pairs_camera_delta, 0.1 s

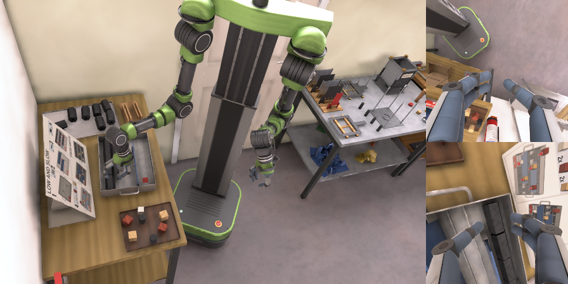R -470 158 1597, -50 72 48, -84 -28 -46, 46, tips 0 -32 146, 12 31 146, -12 31 147. L 201 177 1509, -16 64 75, 55 69 -47, 21, tips 0 20 146, 12 -18 146, -12 -19 147. Base. Camera 1484, 16 -64 -76

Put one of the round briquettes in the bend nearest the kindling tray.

R: position x=+42 y=+32 z=-38 rotation rx=-0.1 ry=+12.6 rz=+8.1 grip=-1 thumb thumb_x=+0 thumb_y=+0 thumb_z=+0 index index_x=+0 index_y=+0 index_z=+0 middle middle_x=+0 middle_y=+0 middle_z=+0 | L: position x=+0 y=+0 z=+0 grip=-1 index index_x=+0 index_y=+0 index_z=+0 middle middle_x=+0 middle_y=+0 middle_z=+0
